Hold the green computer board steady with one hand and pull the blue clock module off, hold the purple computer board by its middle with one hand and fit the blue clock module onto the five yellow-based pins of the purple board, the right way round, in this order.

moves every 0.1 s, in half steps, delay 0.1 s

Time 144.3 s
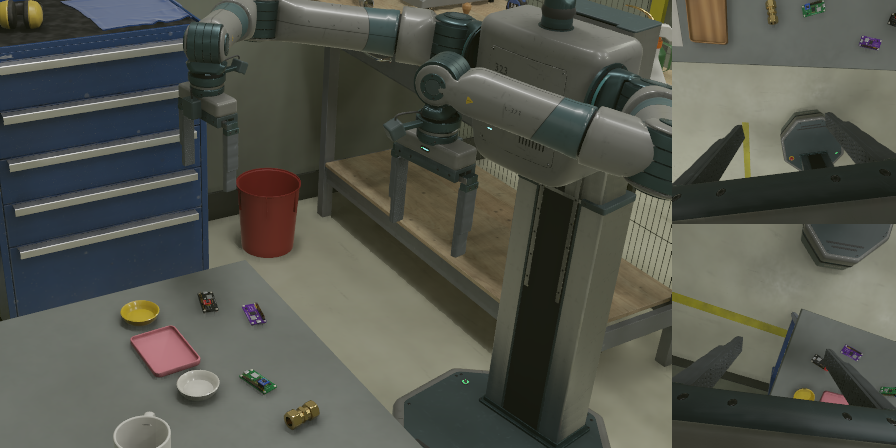C529 R451706677500600500566500424128e468649760 L548688595500600500434500575128e626634564

R502498501 L502498501
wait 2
Re500506493 Le496508502
R504496500
Re501514491 L504496500e495514504
Re501518491 Le495516504
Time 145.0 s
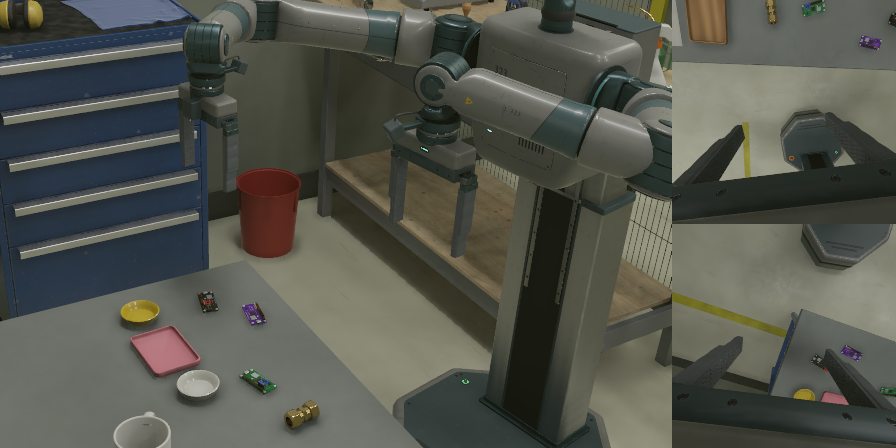C529 R451706677500600500566500424128e468650760 L548688595500600500434500575128e626635564

R502496501e502522489 Le496520507
Re502524489 Le496522507
Re502524489 L502498501e493524507
Re501526487 Le493524507
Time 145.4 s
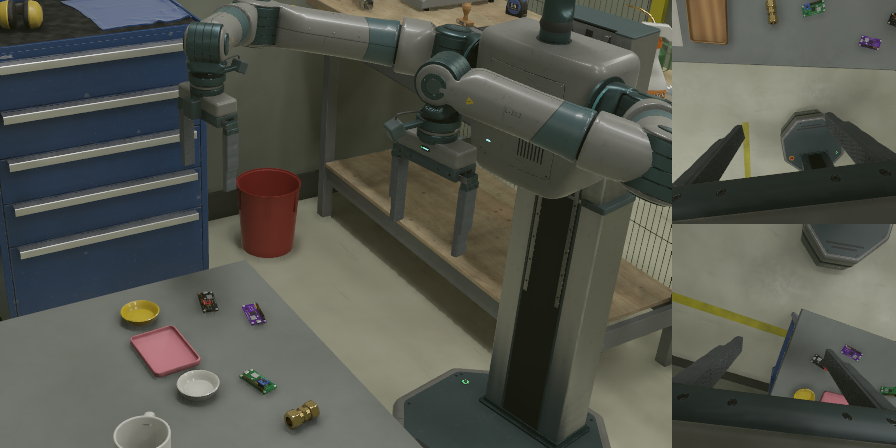C529 R451706677500600500565500424128e468653759 L548688595500600500434500575128e626637565

Re501526487 Le492524509
Re503528485 Le493526510
Re503530485 Le492528512
Re504530483 Le492530512
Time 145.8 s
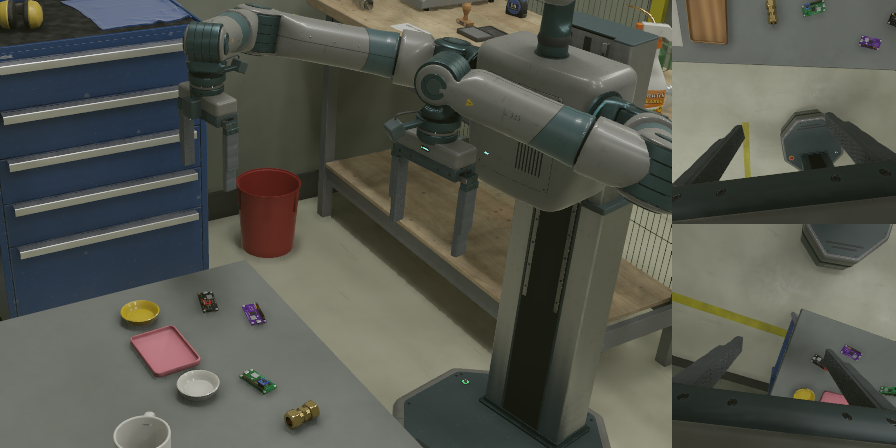C529 R451706677500600500566500424128e468657758 L548688595500600500434500575128e626641566

Re504532483 Le492530512
Re504530483 Le492530512
Re505530484 Le491530513
Re506530483 Le491530513
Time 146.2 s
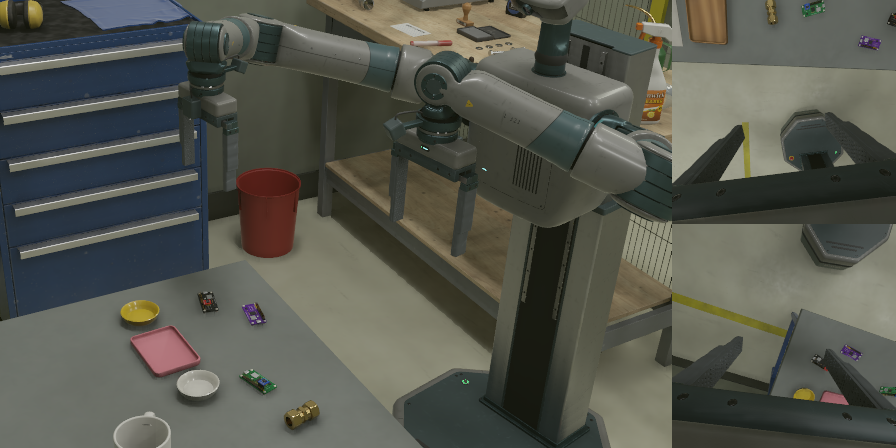C529 R451706677500600500566500424128e469661757 L548688595500600500434500575128e625645568

Re506530483 Le490532515
Re506532480 Le490532515
Re507530481 Le490532515
Re506528483 Le490528515
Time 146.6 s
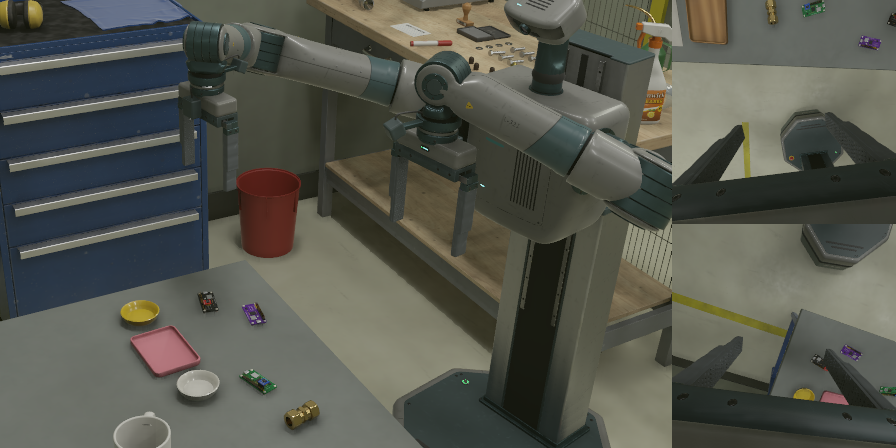C529 R451706677500600500566500424128e470666755 L548688595500600500434500575128e624650570

Re506524483 Le490526512
Re505520484 L502500501e491522511
R503500499e504518486 Le492520509
Re503516488 Le493516507
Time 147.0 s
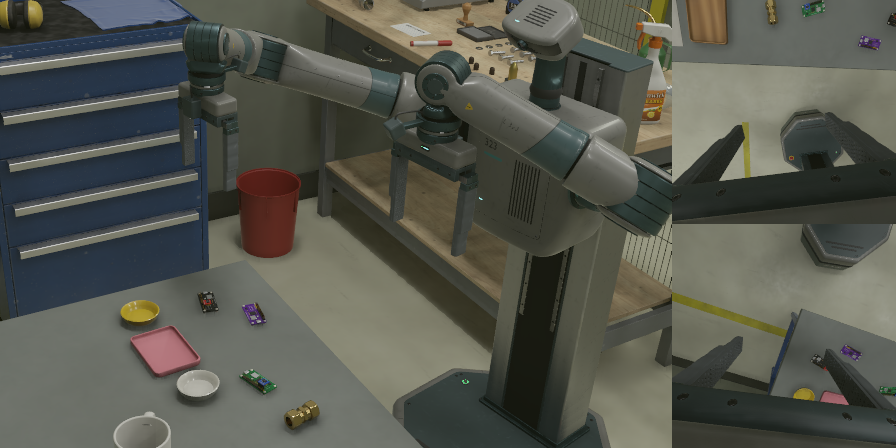C529 R451706677500600500566500425128e471670753 L548688595500600500434500575128e623653572

R502500501e502512489 Le494514506
Re503508492
hold
hold
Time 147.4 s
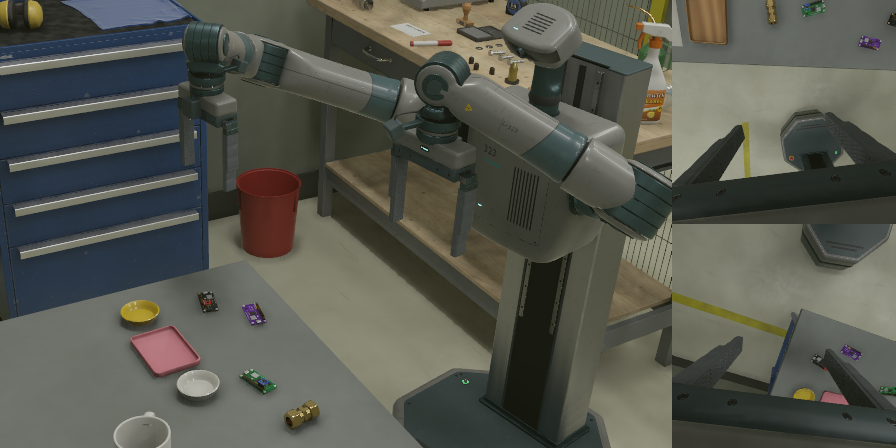C529 R451706677500600500566500424128e472672752 L548688595500600500434500575128e623655573

hold
hold
R512508477499510494460e502492478 L488512497500500500460e493498503
R520518451500522486460e508478458 L470528490500500500460e489492510
R532530414499536476460e515468429 L447546482500500500460e478480519
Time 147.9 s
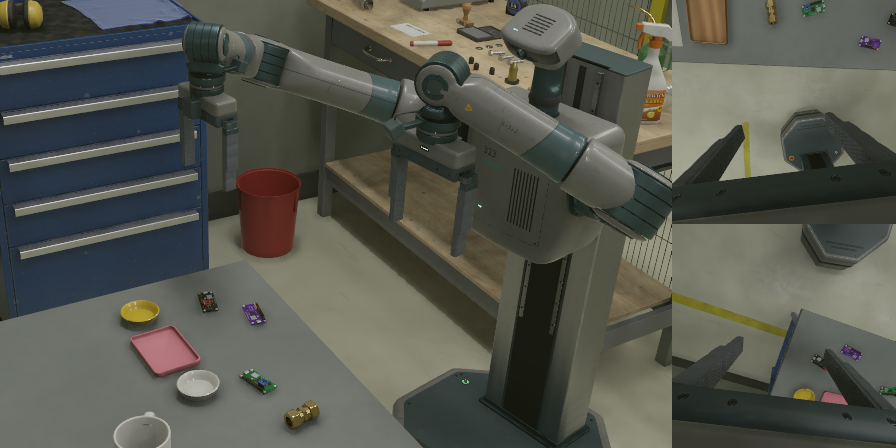C529 R451706676501600500565499424111e472672752 L548688595500600500434500575124e622656573

R539538387499548468460e518476407 L430560476500498500460e467478526
R545542372497554465471e516498391 L419568474499498502460e452492523
R546542366497558465500 L416570472499498502467e439512520
R549544362496558462500 L413572472
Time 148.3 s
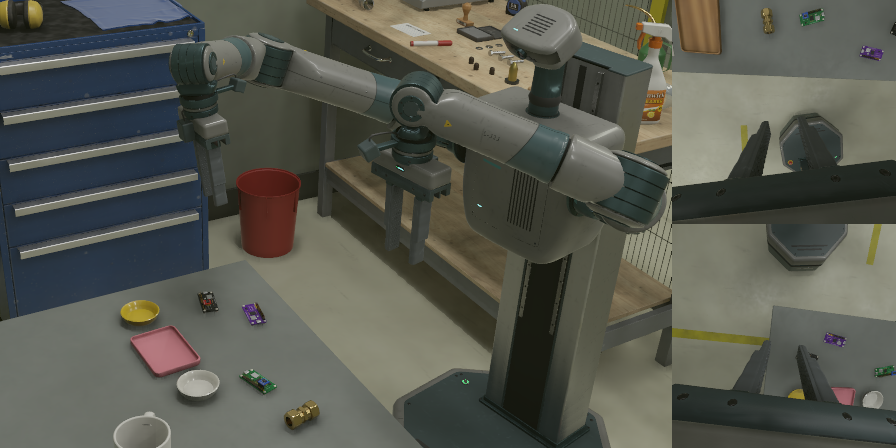C529 R456712660516599498545491411042e474668739 L538697592501600501434500575044e618652577

R550544361496558462500 L411572471
R548544360496558462500 L413572472
R548544360496560462500 L413574472
R545544360496560462500 L414572475
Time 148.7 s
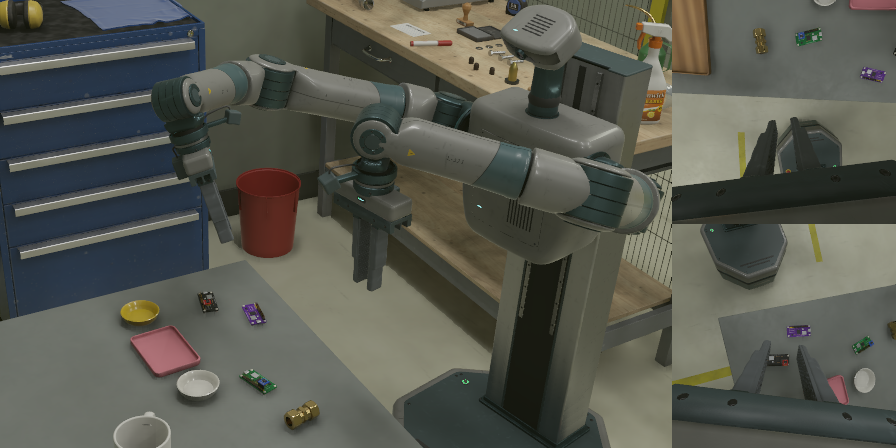C529 R464719638535593488511484402042e477674721 L523709587501600501434500575022e607658579

R545544360496560462500 L412572474499498502500
R543542359496558462500 L412572474e412550541
R542544358496558462500 L413574472
R541548360496558462500 L416576475
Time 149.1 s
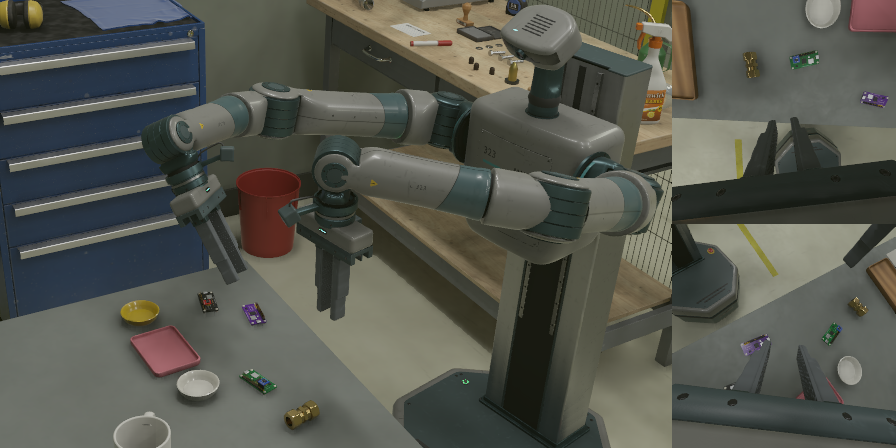C529 R471726615548584474475484404042e481683706 L509720582501600501433500574022e593666584

R539556366496558462500 L421580475
R533562379497556465500 L428580479498498503500
R530564395496552469500 L437576483
R523556417497544475500 L452562486
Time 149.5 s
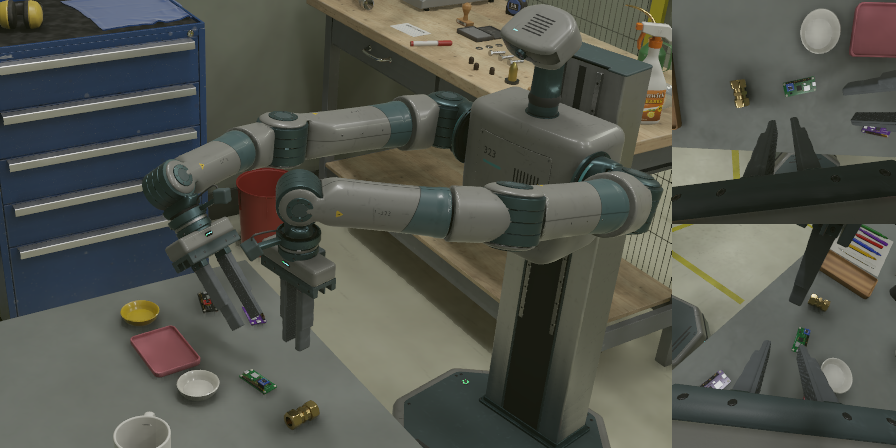C529 R477735593554572457444492418042e487693694 L496733578501600501433500574022e579675592

R519544438496534481500 L465548492
R511526464496520488500 L480528494
hold
R502502497498504499500 L500504500
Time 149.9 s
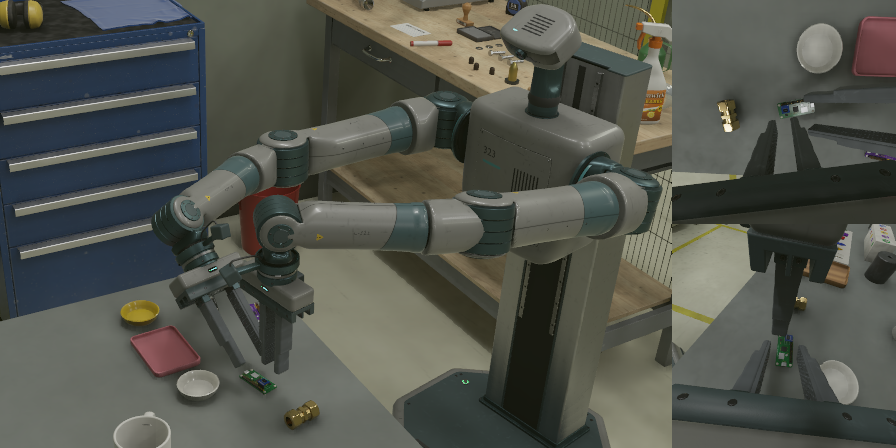C529 R480743581552565445428500431042e487701693 L489742576500600501432500574022e571682599

hold
R503498502
hold
hold
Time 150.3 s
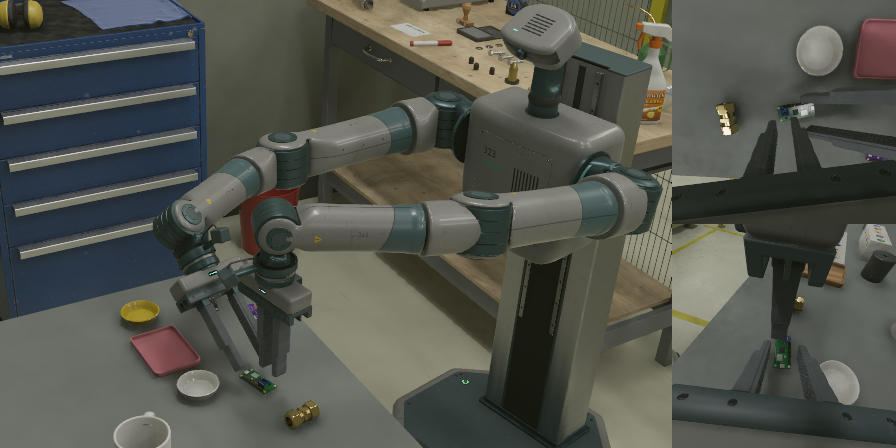C529 R480744580552564444426500432042e487702693 L488743575500600500432500574022e571683599

hold
R506496506 L507496504
hold
L507496504
hold
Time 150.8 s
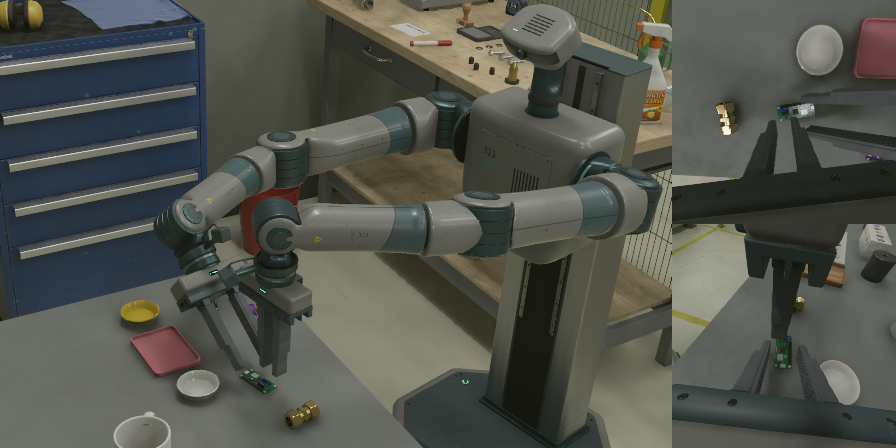C529 R480744580552565444426500432042e487702694 L488743576500600500432500574022e571682599

R505498503 L505498503
hold
hold
R506502499500500500496 L503498502
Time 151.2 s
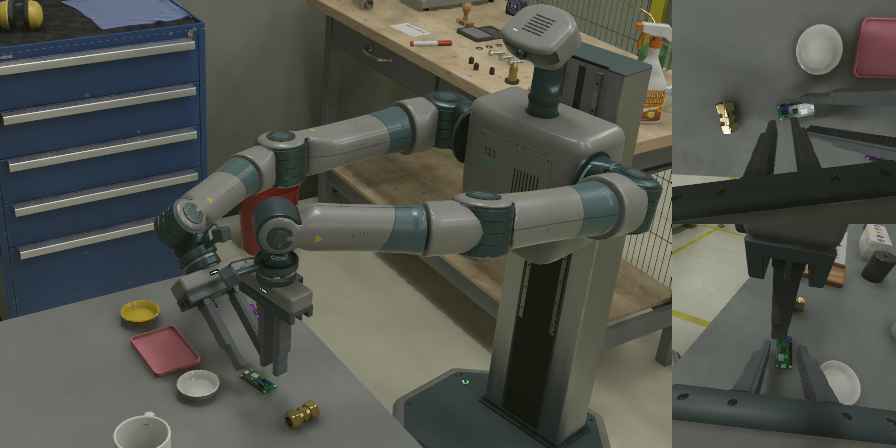C529 R480744581552565444426500432042e486702694 L488743576500600500432500574022e571682598

R506508494
R510514488 L502498501
R514520485500498500500 L500500500
R517522485 L499498502498498499500
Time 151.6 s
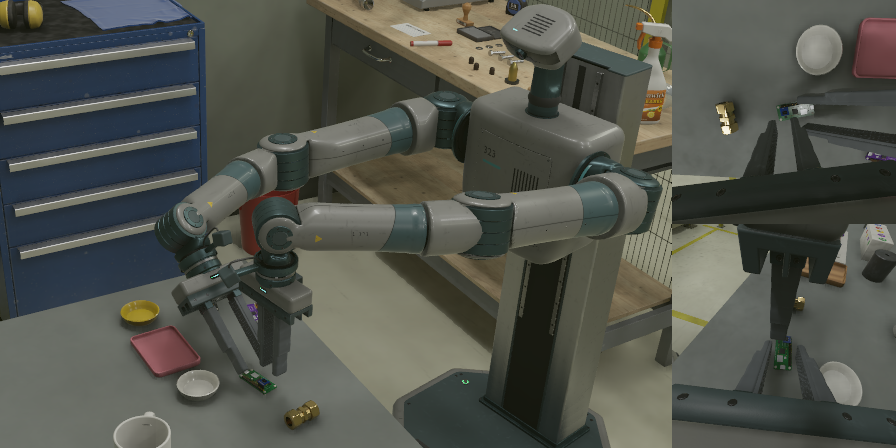C529 R481745579552564444426500432038e487702692 L488743576500600500432500574022e571682599

R518522488
R515518491 L501498503
R513514494 L502498501500500500500
hold
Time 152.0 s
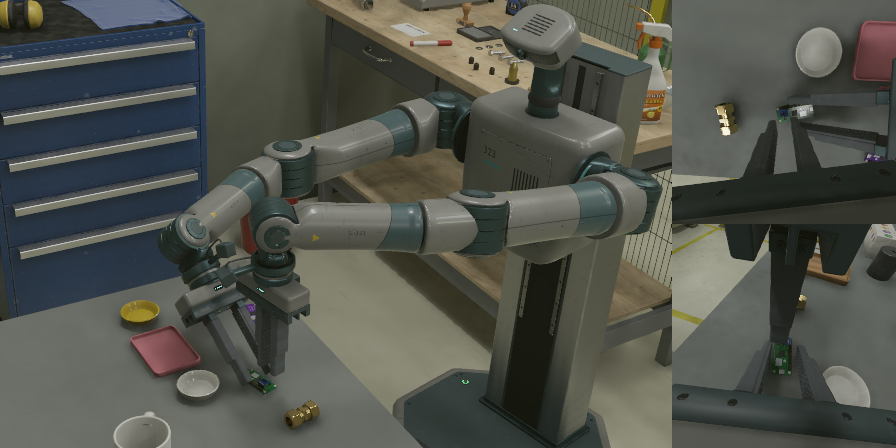C529 R483749577552564444427500432038e490705689 L487743576500600500432500573022e569683601

hold
hold
R505498503500500500494
hold
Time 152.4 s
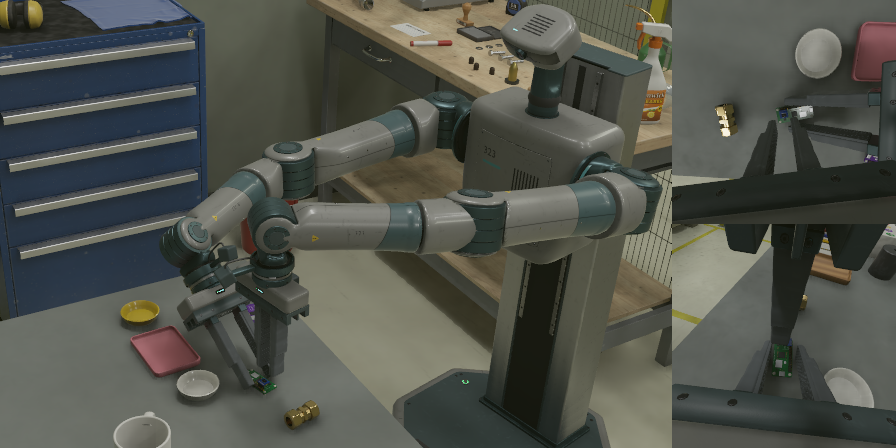C529 R483750576552564444427500432038e491705688 L487743575500600500432500573022e569683602

hold
hold
R502498504500500500495
hold
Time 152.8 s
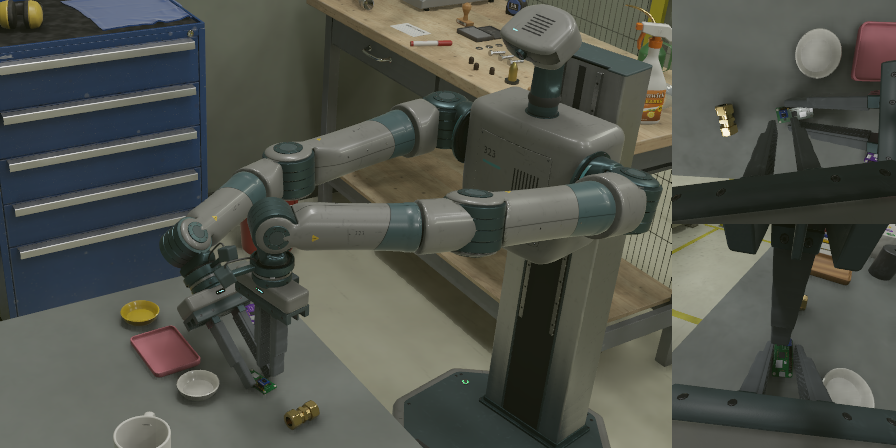C529 R484750576553564444427500432030e491705688 L487743575500600500432500573022e569683602

hold
hold
hold
R505498503500500500490
hold
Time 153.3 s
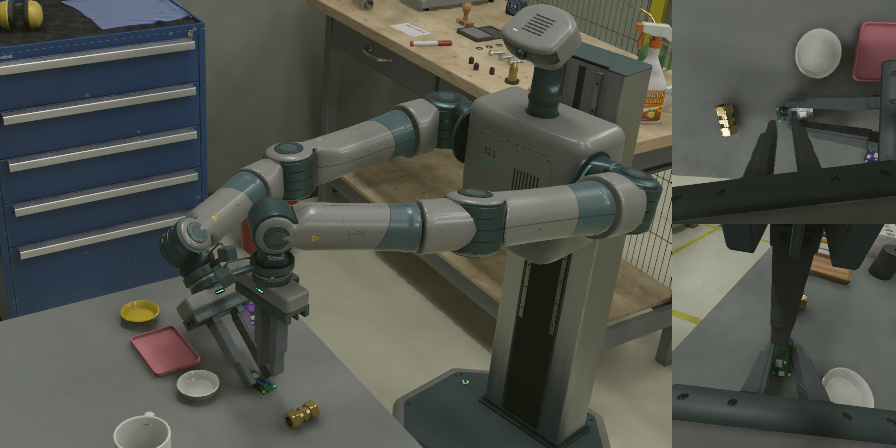C529 R483750576553564444427500432030e491705688 L487743575500600500432500573022e568683602

R507498504 L508500503
R512498508 L509502504
R517498511 L509506504
R520498513 L508514505
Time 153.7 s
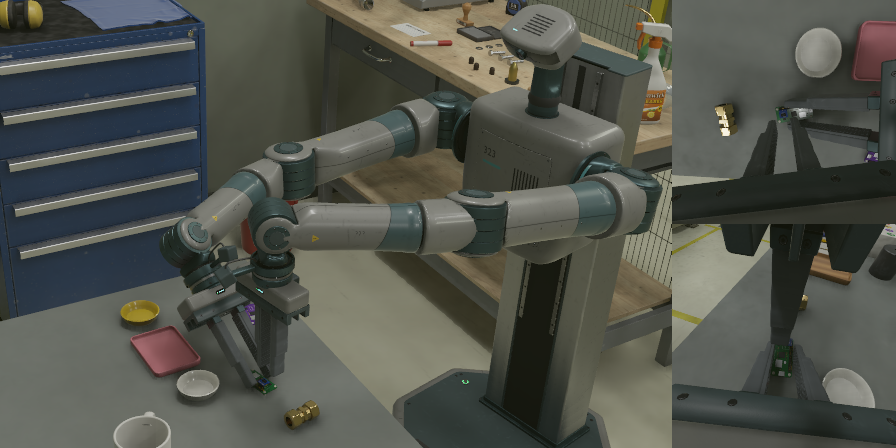C529 R484750576553564444427500431029e490705689 L487743576500600500432500573022e569683601

R520498513 L508518505
hold
hold
hold
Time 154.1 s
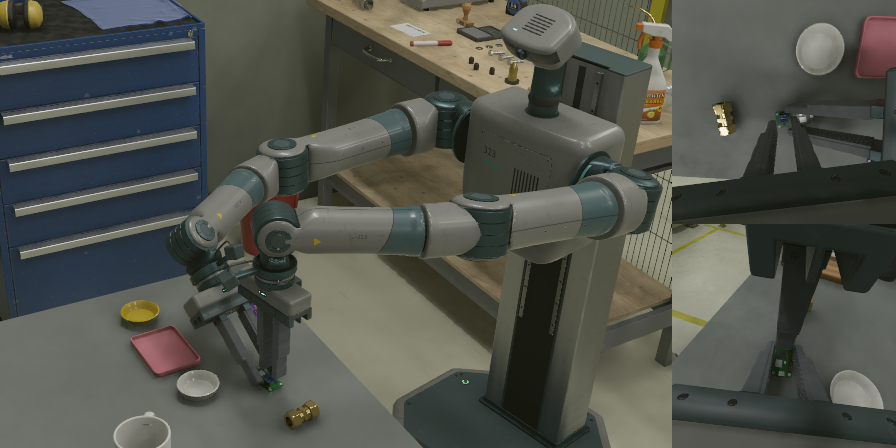C529 R486750578552564444427500432029e487706693 L488745576500600500432500573022e571684599

hold
hold
hold
L503504502500498500500
L503512502500496500500
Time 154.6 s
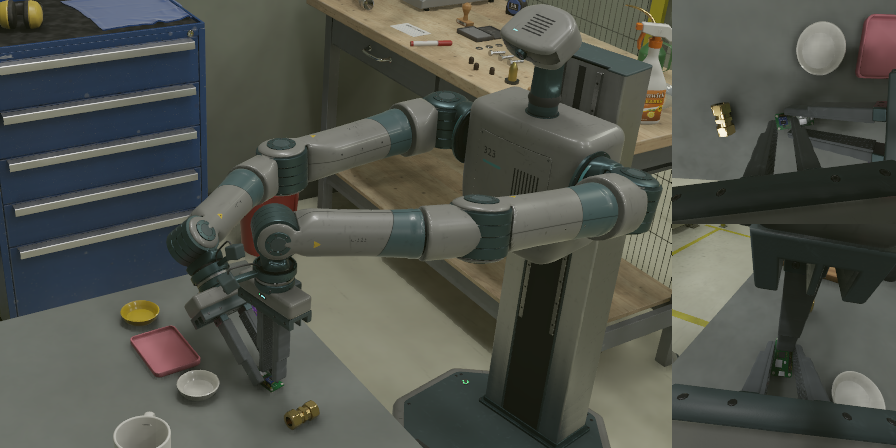C529 R486750578553564444427500431029e487706693 L488746576500600500432500573022e571684598

L503516502
L503516502
L504510500
L505506503
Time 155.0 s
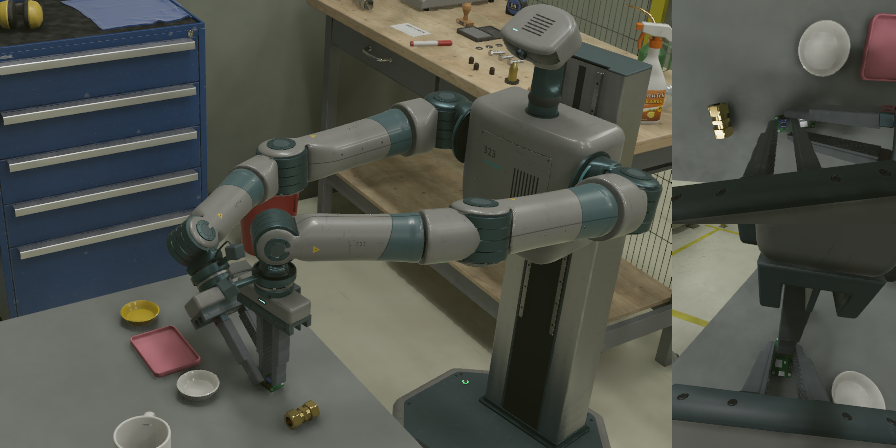C529 R486750578553564444427501431029e487706693 L488748576500600500431500572022e571685598

hold
L505500503
hold
hold
L504498500499500502496
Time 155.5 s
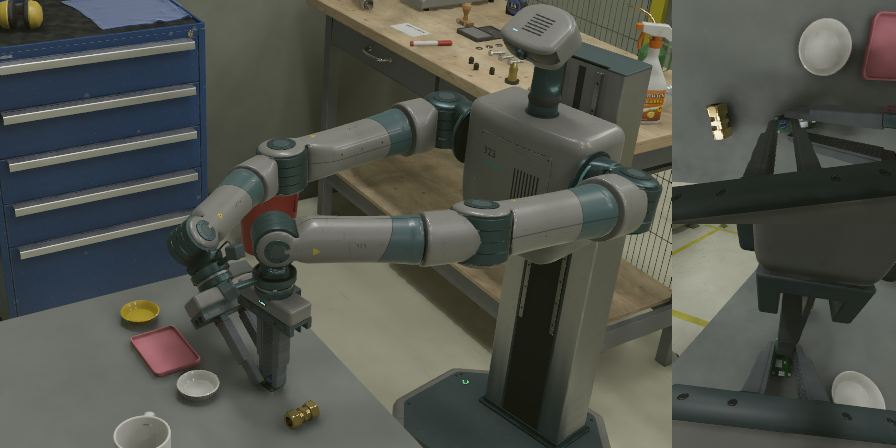C529 R486750578553564444427500431029e487706693 L488749576500600500431500572022e571686598

R503500502 L504498500499498502490
R503502502
L503498502500500500493
R503504502 L503498502500500500500
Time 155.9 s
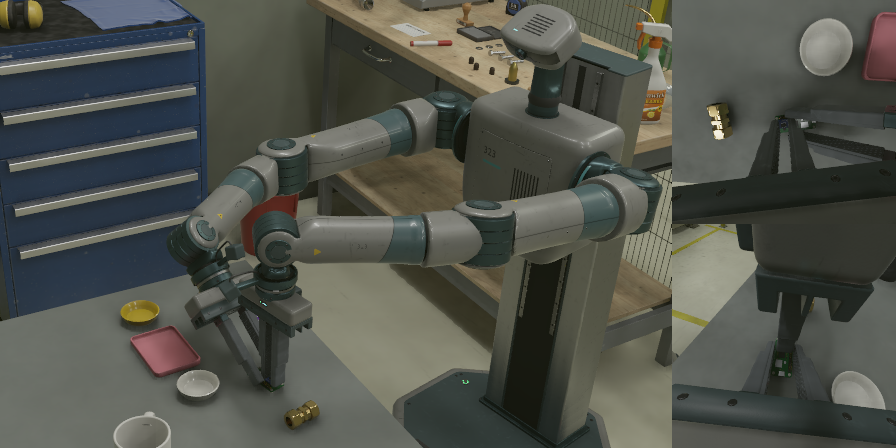C529 R486750578553564444427500431029e487706693 L488749576500600500430500572013e572686597

R503506502
L503496502
L503492502
L503488502
L503484502
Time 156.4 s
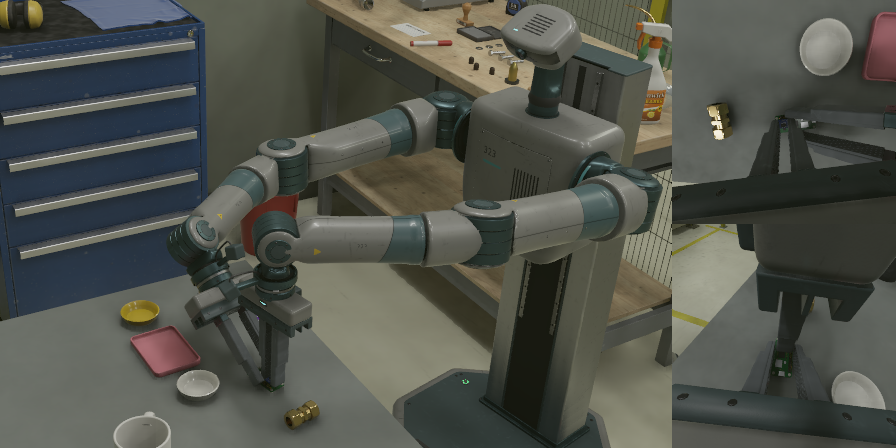C529 R486750578553564444427500431029e487706693 L488749576500600500430500572013e571686597

L503482502
L503480502
R503502502 L503484502
R503500502 L503490502
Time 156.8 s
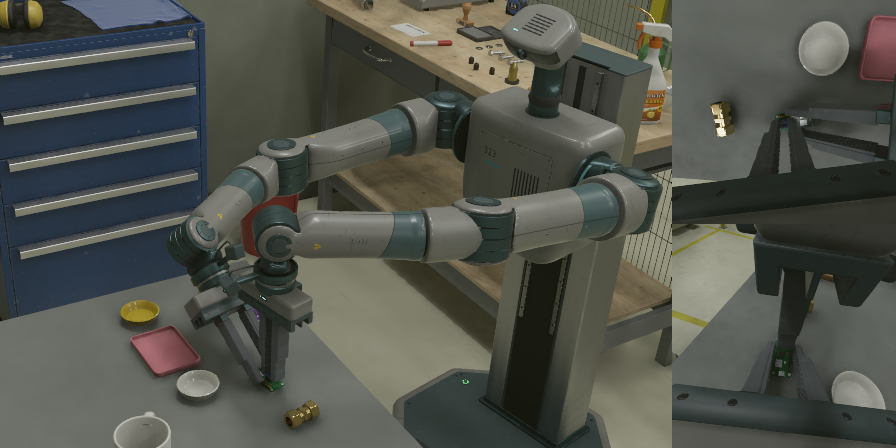C529 R486750578553564444427500432029e487706693 L488746576500600500430500572013e571685598

R503498502
hold
hold
R503498502499500502513
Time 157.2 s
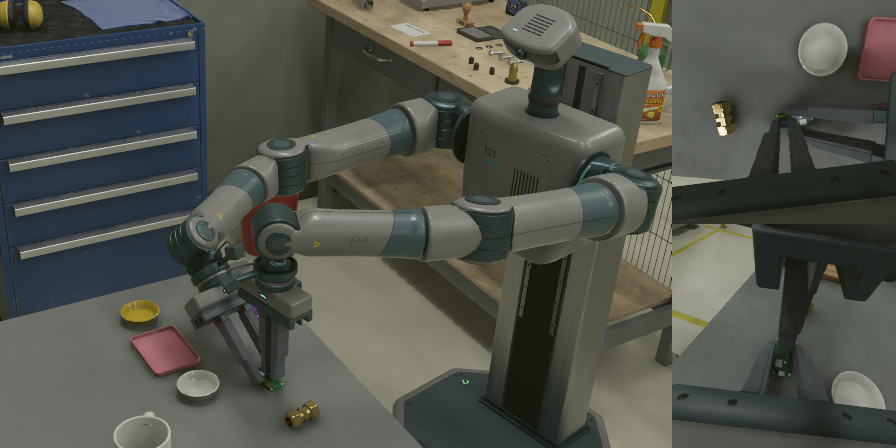C529 R486750578553564444427500431029e487706693 L488746576500600500430500572013e571684598

hold
hold
hold
L504496500
R503490502 L504488500
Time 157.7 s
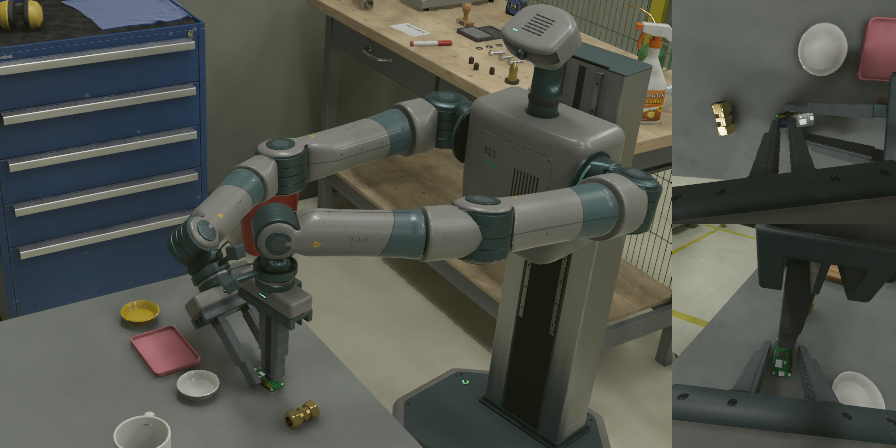C529 R487750578552564444427500431042e487706694 L488746576500600500430500572013e571684598

R503478502 L503478502
R502464504 L503464502e486484525
R503454507 L504454505
R502452516 L503448507
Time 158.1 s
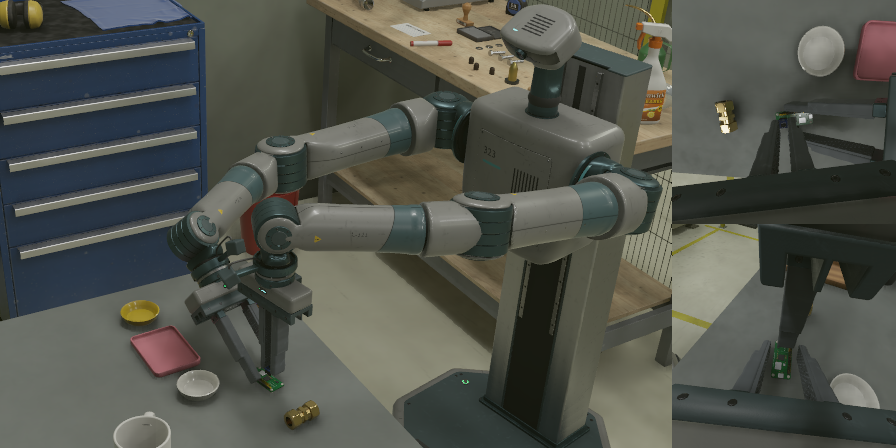C529 R486747578552564444427500432042e486704694 L488742576500600500430500572013e571683599

R501456524 L502446511500506500500
R498466537498504499500 L502454523500530500500
R493476543497508498500 L500460533500562500500
R493484548495510497500 L498470544500588500500
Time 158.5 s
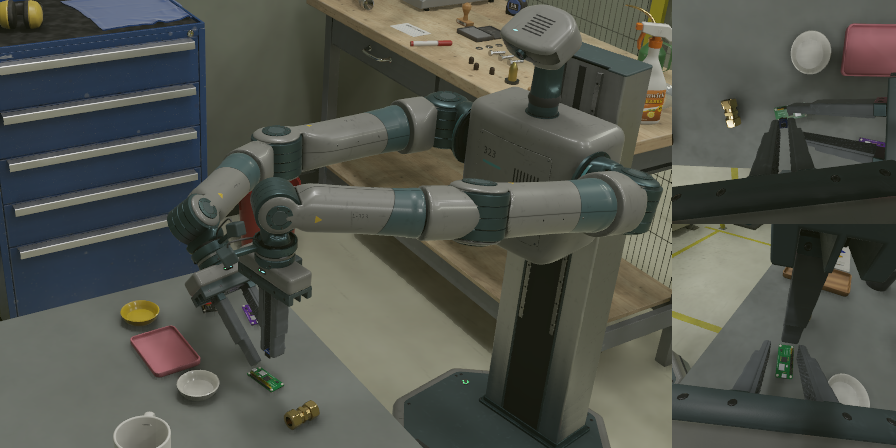C529 R486741581552564443426500432042e484701698 L488734578500600500436500577013e569678602

R494488551495510497500 L495478549500602500500
R494492553495510497500 L494488553500608500500e494494513
R494494553495510497500 L493494555499610502500
R494496553493512496500 L493496555499610502500
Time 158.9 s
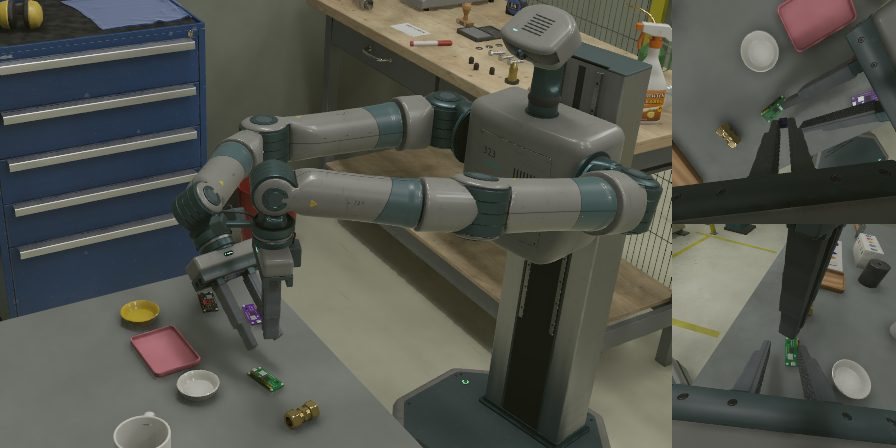C529 R484739589549562438422499437042e477701711 L486731585500600500487500599013e569676603

R495496552494512494500e475506572 L493498555499610502500e493506507
R494498551494512494500 L493498555500610500500e490506515
R494496551495510497500 L493500555500612500500e486504517
R494496551495510497500 L493498555500612500500
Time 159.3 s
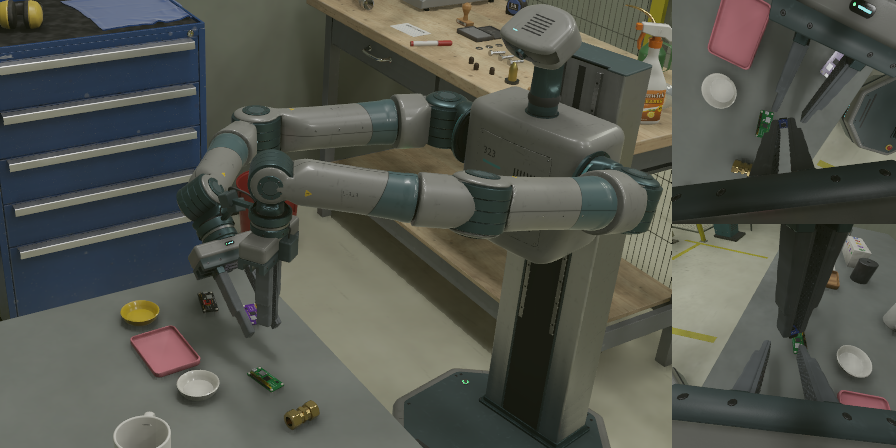C529 R483739597547559434419499442042e472701724 L485731593499600499540501592013e570675603

R494496551495510497500 L494498553500610500500
R494496551495512497500 L494498553499610502500
R494496551495512497500 L494498553499610502500
R494496551495512497500 L494498553499612502500e484504518
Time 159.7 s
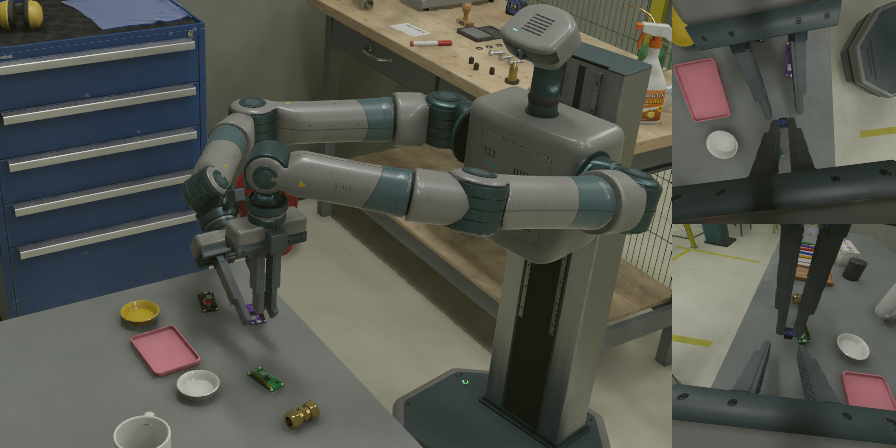C529 R481738606543555429415499448042e469702736 L483731603499600500590501545013e568675605

R495496549495510497500 L493498555497612501500e483504522
R495496549493510496500 L493498555497612501500e479504525
R494496551493510496500 L493498555497610501500e482506524
R494498551495512497500 L492500552498610499500e483510527
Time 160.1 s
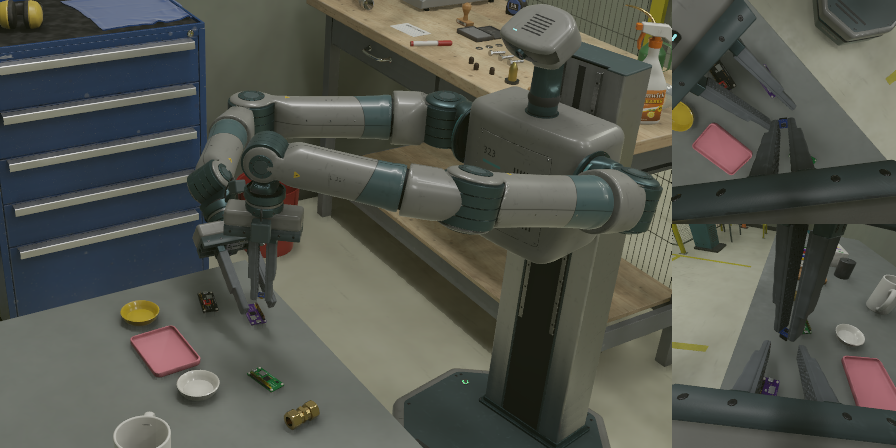C529 R480738614539552424411499454042e467702748 L481731611499600499599501483013e567675607

R494498551495512497500 L492500552500610500500e480508527
R495500549495512497500 L492504552498612499500e479512529
R493504548495510497500 L494506551499608502500e481512521
R496514540495508497500 L494514542499592502500e485516516
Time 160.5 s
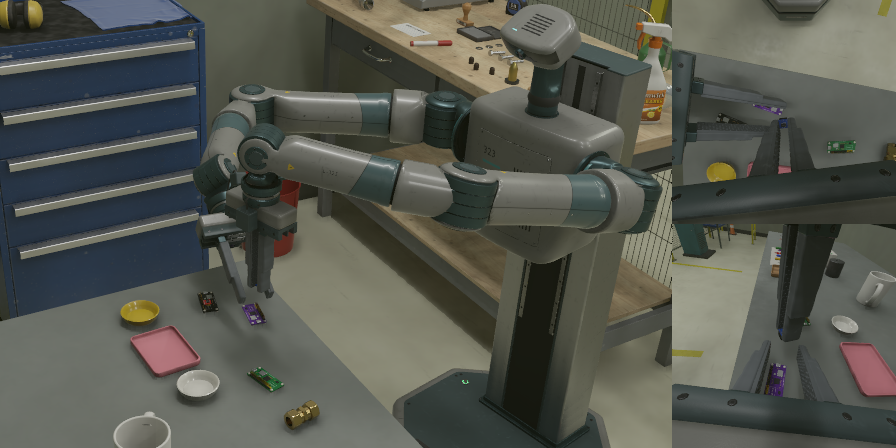C529 R478738622535549420408499460042e467703759 L479731620499600499571500429013e565676610

R498522529497506498500 L497522531499572502500
R499524516 L501524517500544500500
R503522507 L502522508
R502514501 L503514502500508500500
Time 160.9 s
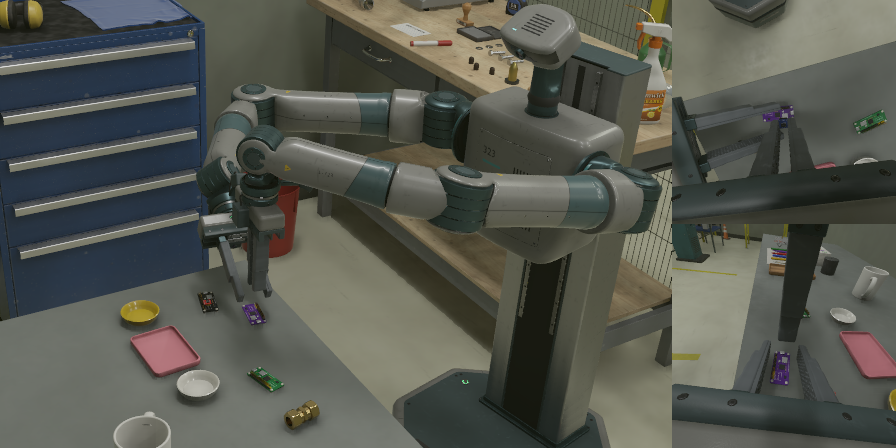C529 R477742626533547418407500463042e468705766 L478735625498600499539500408013e563678611

hold
hold
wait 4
R504498498 L504498498
hold
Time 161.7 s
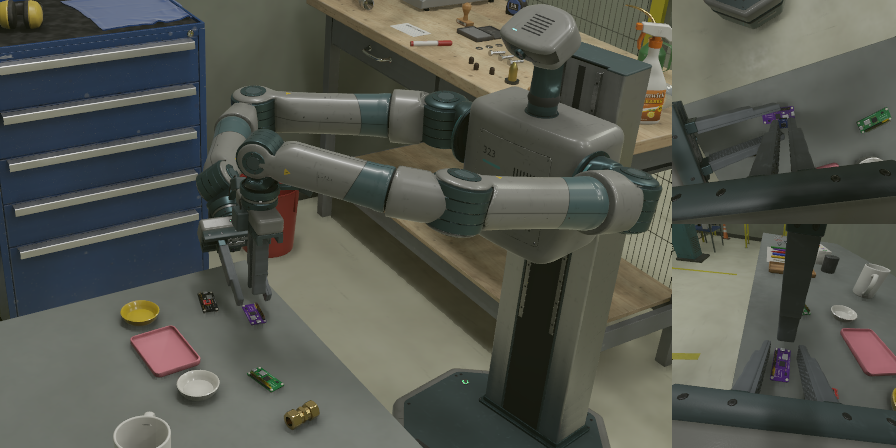C529 R477743626533547418407500463042e468707766 L478736625498600499537500407013e563679611

hold
hold
hold
R503500499500502500496 L500500507
R503504499 L497504515
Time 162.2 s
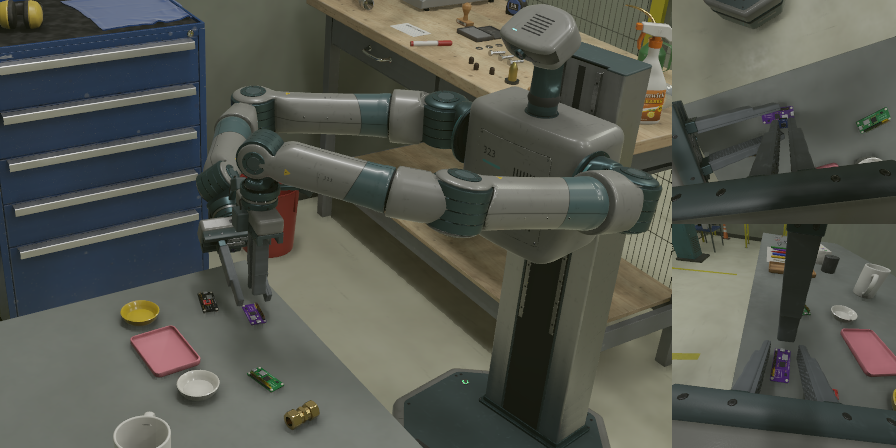C529 R477743626533547418407500463042e468707766 L478736625498600499537500407013e563679611

R503510499 L494510524500502500500
R503514499 L492514531
R503516499 L491520532
R504518498 L492524531
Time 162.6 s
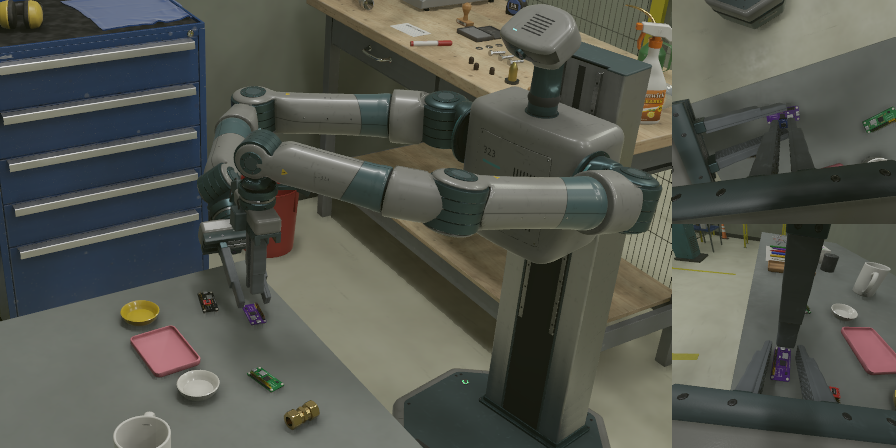C529 R477745626532547418407500464038e468707766 L477738628498600499536500407013e562680613

R503518499 L495532523
R503516499 L499536513
R503512499 L503534507
R503510499 L504526500
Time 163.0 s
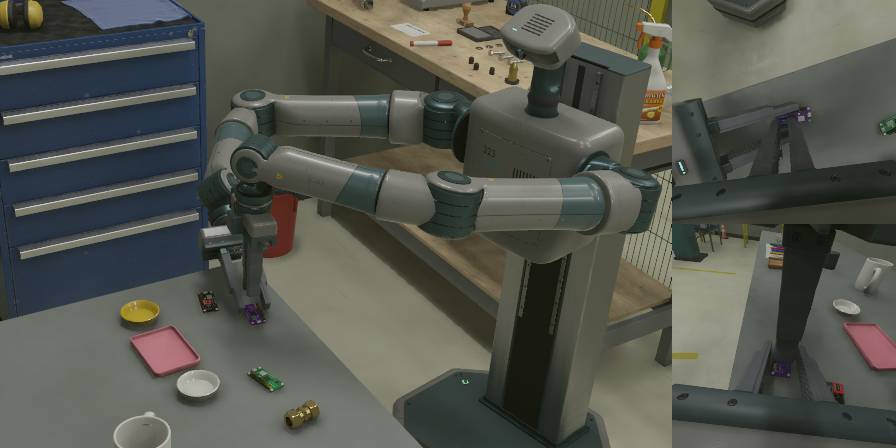C529 R477748626532547418407500464038e468709765 L475743632498600499536500407013e560683615

hold
L503506499
hold
R503498499500502500494
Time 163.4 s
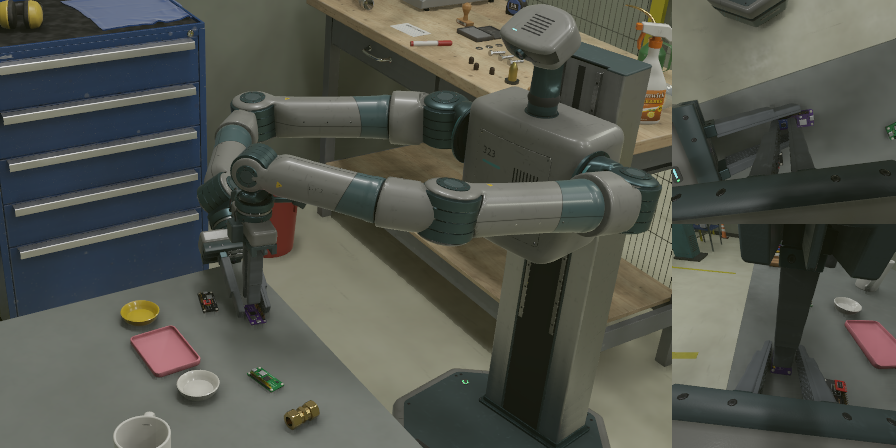C529 R477750626532547418407500464038e468710765 L475746632498600499536500407013e560686614

hold
hold
hold
hold
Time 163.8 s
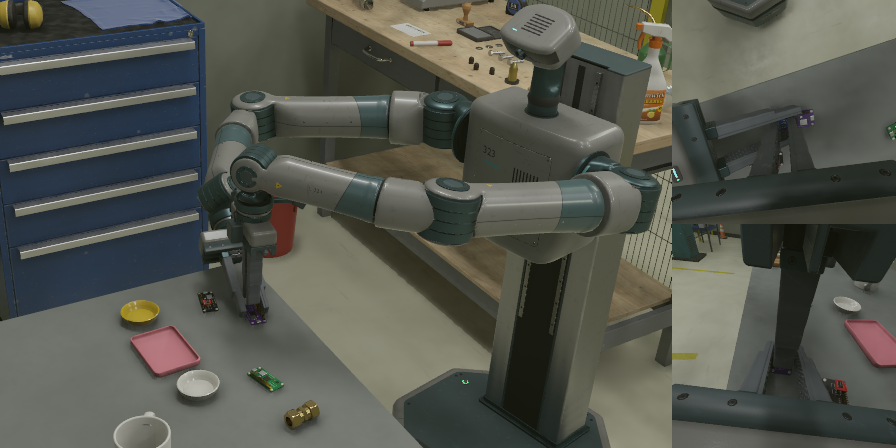C529 R477750626531547417407500465032e468710766 L475746632498600499536500407013e560686614

R503498499499500502495
hold
R503498499500500500490
R503498499500500500490
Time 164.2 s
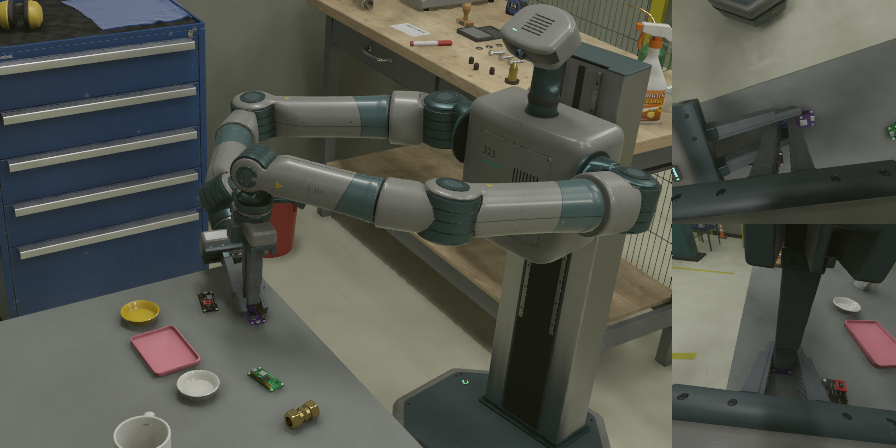C529 R477750626531547417407499464029e468710766 L475746632498600499536500407013e560686614

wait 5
L503498499499502502500
L503502499
L503506499
L503508499
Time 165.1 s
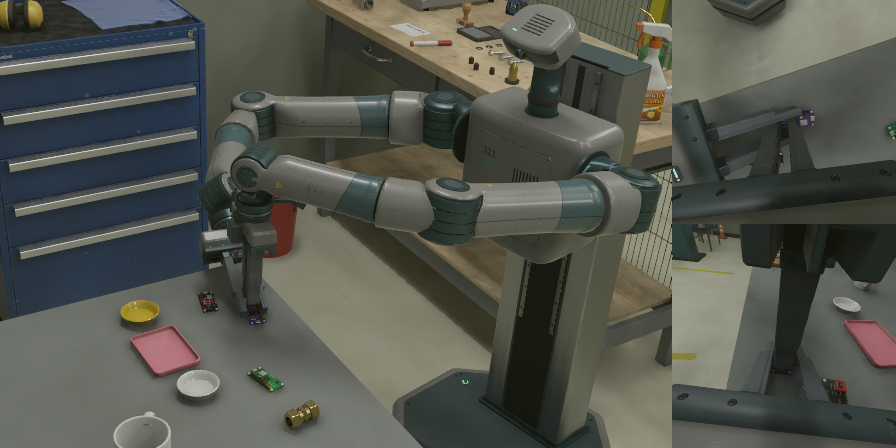C529 R477750626531547417407500464029e468710766 L475746632498600499536500407013e560686614

L503510499
L504510500e493504507
L504512500
L504512500
